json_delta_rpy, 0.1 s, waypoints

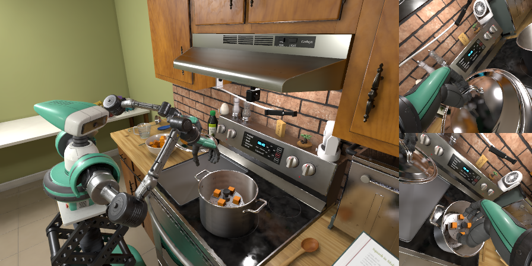R 423 -471 283, 0 1 -100, 100 -8 0, 46, tips 15 16 124, 21 77 125, 4 77 125, -13 78 122, -28 80 109. L 582 -196 249, 27 -15 -95, -82 48 -30, 2, tips 16 -36 124, 21 -53 125, 5 -52 124, -12 -51 121, -28 -51 110. Base. Camera -62 -1115 784, 53 74 -42, 80 -60 -3

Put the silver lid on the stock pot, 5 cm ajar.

{"right": {"position": {"x": 0.2, "y": 1.9, "z": 0.8}, "rotation": {"roll": -0.4, "pitch": 0.3, "yaw": -0.4}, "thumb": {"thumb_x": -0.4, "thumb_y": 0.5, "thumb_z": 0.0}, "index": {"index_x": 0.0, "index_y": -0.3, "index_z": 0.0}, "ring": {"ring_x": 0.0, "ring_y": -0.2, "ring_z": 0.0}, "little": {"little_x": -0.4, "little_y": -1.2, "little_z": 0.5}}, "left": {"position": {"x": 0.2, "y": 1.7, "z": 2.4}, "rotation": {"roll": -0.4, "pitch": 0.1, "yaw": 0.0}, "grip": 0.00, "thumb": {"thumb_x": -0.2, "thumb_y": -14.1, "thumb_z": -4.6}, "index": {"index_x": 0.1, "index_y": 9.8, "index_z": -3.9}, "middle": {"middle_x": -1.0, "middle_y": 0.0, "middle_z": 0.0}, "ring": {"ring_x": 0.3, "ring_y": 2.7, "ring_z": -1.4}, "little": {"little_x": 0.1, "little_y": 0.0, "little_z": 0.0}}, "base": {"forward": -10.1, "left": -30.2, "turn_left": 0.0}}
